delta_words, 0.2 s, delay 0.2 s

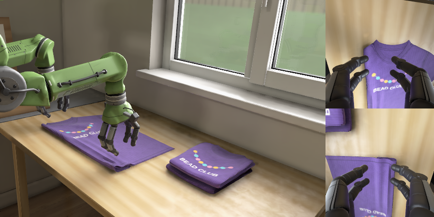R -102 437 899, 10 99 11, -67 15 -72, 52, tips 18 -34 146, 18 34 146, -18 34 147, -18 -34 146. L -403 438 1179, 10 99 10, 67 -15 73, 52, tips 18 34 147, 18 -34 147, -18 -34 147, -18 34 147. Base. Camera 513, 2 32 95, 100 -7 0

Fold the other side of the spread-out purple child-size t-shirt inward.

R right 40 up 10 away 42 tipnear 2 tipleft 2 open 1t500500500i500500500m500500500r500500500 L right 41 up 10 away 43 tipnear 2 tipleft 2 close 1t500500500i500500500m500500500r500500500 B500500500
